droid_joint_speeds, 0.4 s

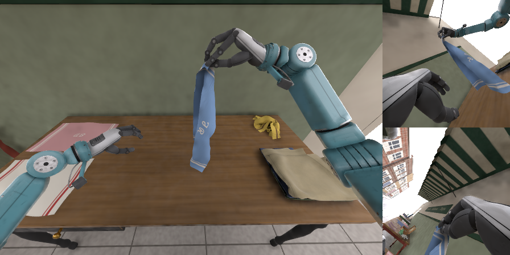R joints 74 30 -34 86 130 -53 -49, 527 -50 1302, 11 88 -47, 3 47 88, 0, tips 11 42 124, 21 46 124, 4 53 123. L joints 8 45 1 119 92 -39 -39, 483 213 1032, 49 -51 -71, -48 52 -71, 45, tips 15 -17 124, 21 -77 125, 4 -77 125. Torso joints 322. Base. Head 0 40. Camera 148 0 1387, 77 0 -64, 0 -100 0

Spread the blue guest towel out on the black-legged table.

[0.14, -0.23, 0.04, -0.47, 0.24, -0.63, -0.20, 1.00, 0.000, 0.000, 0.000, 0.000, 0.000, 0.000, -0.001, -0.002, 0.001, 0.01, 0.00, 0.02, -0.03, 0.13, -0.08, -0.12, 0.53, 0.000, 0.000, 0.000, 0.000, 0.000, 0.000, 0.000, 0.000, 0.000, 0.000, 0.000, 0.000, 0.000, 0.00, 0.00]
